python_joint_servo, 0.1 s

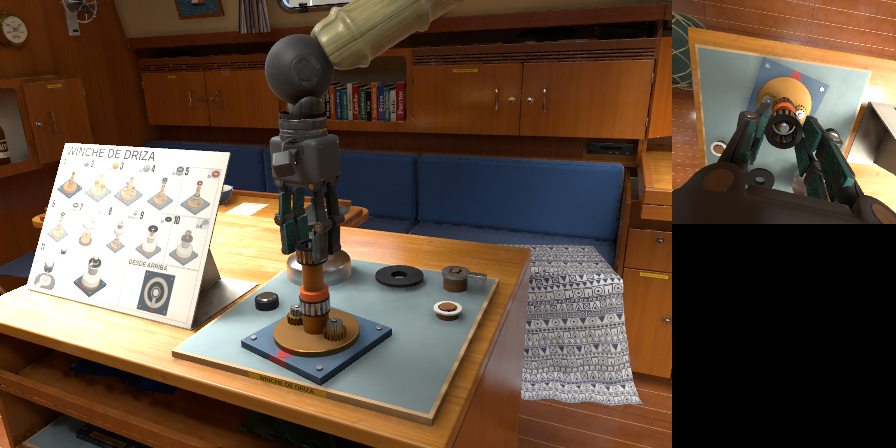R joints 123 18 43 86 -51 -62 -40, 838 -79 172, 0 0 -100, 99 -10 0, 43. Torso joints 667. Base. Camera 446 522 435, 48 -82 -32, -87 -49 -5
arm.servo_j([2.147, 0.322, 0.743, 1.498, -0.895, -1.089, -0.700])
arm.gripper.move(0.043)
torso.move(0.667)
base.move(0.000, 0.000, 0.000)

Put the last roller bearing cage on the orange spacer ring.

arm.servo_j([2.139, 0.319, 0.738, 1.498, -0.899, -1.076, -0.699])
arm.gripper.move(0.037)
